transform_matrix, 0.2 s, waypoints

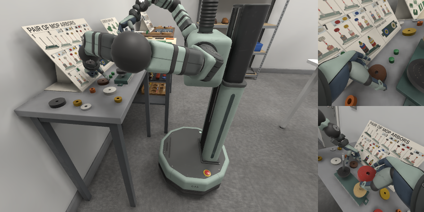R 442 -59 1009, -13 48 -87, 96 27 1, 29, tips 13 13 105, 12 72 106, 5 37 53, -9 36 47. L 541 103 856, -21 -45 -87, -91 41 1, 56, tips 12 7 104, 12 -86 105, 5 -36 62, -8 -34 55. Base. Camera 177 740 1150, 9 -81 -57, -99 -11 0
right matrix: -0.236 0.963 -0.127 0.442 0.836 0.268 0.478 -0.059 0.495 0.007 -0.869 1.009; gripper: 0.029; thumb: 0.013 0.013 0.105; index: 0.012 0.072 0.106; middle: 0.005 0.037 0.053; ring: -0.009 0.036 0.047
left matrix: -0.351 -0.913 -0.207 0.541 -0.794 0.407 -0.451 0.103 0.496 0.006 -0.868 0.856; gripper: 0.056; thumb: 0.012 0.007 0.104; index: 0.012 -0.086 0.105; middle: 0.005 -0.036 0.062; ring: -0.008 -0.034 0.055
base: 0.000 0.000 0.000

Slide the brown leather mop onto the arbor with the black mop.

right matrix: -0.242 0.962 -0.128 0.442 0.834 0.274 0.478 -0.059 0.495 0.009 -0.869 1.004; gripper: 0.014; thumb: 0.013 0.022 0.104; index: 0.013 0.063 0.106
left matrix: -0.351 -0.913 -0.207 0.541 -0.794 0.407 -0.451 0.104 0.496 0.006 -0.868 0.856; gripper: 0.057; thumb: 0.012 0.008 0.104; index: 0.012 -0.086 0.104
